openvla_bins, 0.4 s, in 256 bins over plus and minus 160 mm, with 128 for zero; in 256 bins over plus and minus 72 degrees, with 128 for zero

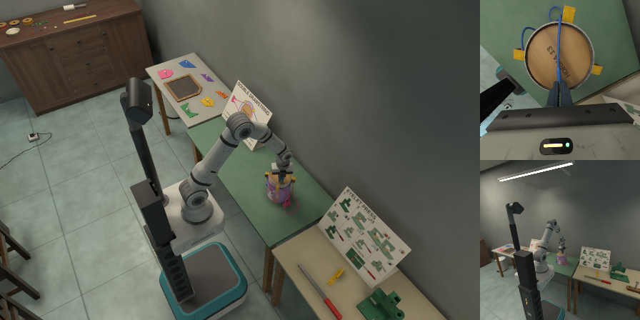R 225 107 1900, 2 65 76, 100 -4 1, 3. Base. Camera 1718, -2 -65 -76

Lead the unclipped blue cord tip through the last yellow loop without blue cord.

128 133 129 128 128 128 36 128 128 128
